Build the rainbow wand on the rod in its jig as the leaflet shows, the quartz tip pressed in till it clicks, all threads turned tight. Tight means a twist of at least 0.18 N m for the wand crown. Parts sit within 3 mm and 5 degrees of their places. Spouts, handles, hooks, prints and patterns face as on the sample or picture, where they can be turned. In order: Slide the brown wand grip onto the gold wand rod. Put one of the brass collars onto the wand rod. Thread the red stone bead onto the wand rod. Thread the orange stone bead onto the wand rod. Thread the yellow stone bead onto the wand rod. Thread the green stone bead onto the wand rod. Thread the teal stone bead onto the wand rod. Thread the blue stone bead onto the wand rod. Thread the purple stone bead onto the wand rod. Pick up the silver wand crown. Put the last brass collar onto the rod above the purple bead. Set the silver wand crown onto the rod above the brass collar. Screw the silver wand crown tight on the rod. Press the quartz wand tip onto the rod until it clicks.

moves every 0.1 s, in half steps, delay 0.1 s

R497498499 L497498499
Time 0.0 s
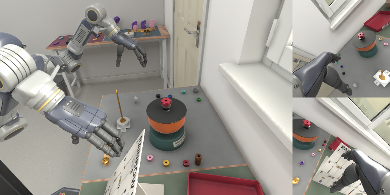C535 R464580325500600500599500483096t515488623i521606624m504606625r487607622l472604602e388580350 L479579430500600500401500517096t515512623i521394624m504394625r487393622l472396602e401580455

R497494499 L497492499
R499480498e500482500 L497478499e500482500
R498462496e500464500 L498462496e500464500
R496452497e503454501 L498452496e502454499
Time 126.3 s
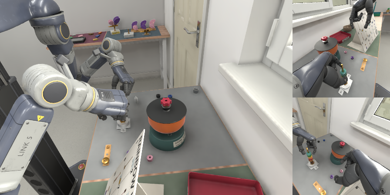C535 R470583355486593535593500538030t515516624i515577625m507544574r490540566l479539559e416589283 L464606406471587460421501561022t515479624i515428626m507455570r490460562l478460556e402611457

Lr500500502l500500502
Lr500500502
Lr500500502
Lr500500502l501500501
L499496503t500503500i500496499
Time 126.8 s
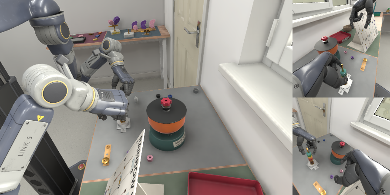C535 R470583355486593535593500538030t515516624i515577625m507544574r490540566l479539559e416589283 L464606406471587460421501561022t515479624i515428626m507457574r490460565l478460558e402611457

L506480511t500507500i500492499
L515464519t500507500i500492500l500501501
L534472534
L553492549497496499500
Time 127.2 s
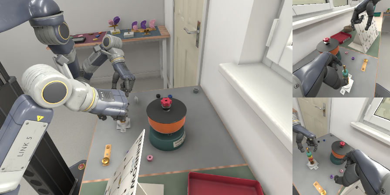C535 R470583355486593535593500538030t515516624i515577625m507544574r490540566l479539559e416589283 L466601409471587461421501561032t515485624i515420625m507457574r490460566l479461559e409607468

L563514555497494499500
L568532557500494500500
L570542556500494500500
L570542556500494500500
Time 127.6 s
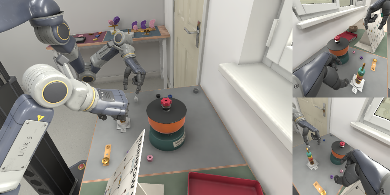C535 R470583355486593535593500538030t515516624i515577625m507544574r490540566l479539559e416589283 L481605421472587459419501558033t515486624i515419626m507457574r490460566l478461559e413604473

L570542556500494500500e526480527
L571540558502492499500
L571540558502492499500
L570542556500494500500
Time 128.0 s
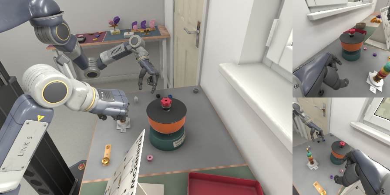C535 R470583355486593535593500538030t515516624i515577625m507544574r490540566l479539559e416589283 L497614433473587457416501554033t515486624i515419626m507457574r490460566l478461559e420599479

L570542556500494500500
L570540556502492499500
L567540555502492499500
L564538554500494500500
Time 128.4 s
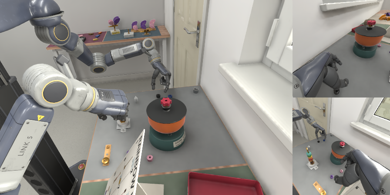C535 R470583355486593535593500538030t515516624i515577625m507544574r490540566l479539559e416589283 L513624446475586456414500550033t515486624i515419626m507457574r490460566l478461559e430594481

L555532546500494500500
L543524534502494499500
L523514518
hold
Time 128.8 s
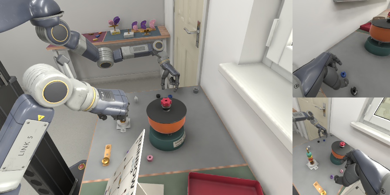C535 R470583355486593535593500538030t515516624i515577625m507544574r490540566l479539559e416589283 L525630455476586455412500547033t515486624i515419626m507457574r490460566l478461559e439589481

L497498499
hold
L497502499t500494500i500504500
L495516496i500505500e498500501
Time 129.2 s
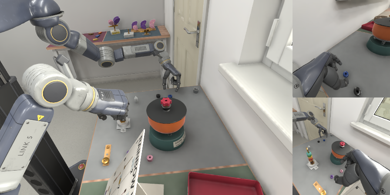C535 R470583355486593535593500538030t515516624i515577625m507544574r490540566l479539559e416589283 L525630455477587456412500547033t515486624i515419626m507457574r490460566l478461559e439589481

L495530491t500494500i500505500
L495532491t500496500i500505500
L495528491t500497500i500505500
L495522494t500497500i500505500
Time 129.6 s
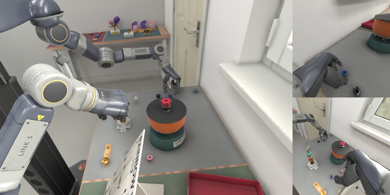C535 R470583355486593535593500538030t515516624i515577625m507544574r490540566l479539559e416589283 L524637454476586456412500547023t515480624i515426626m507457574r490460566l478461559e438590480

L495518494t500497500i500506500
L495510496t500497500i500506500
Lt500496500i500506500
Li500506500
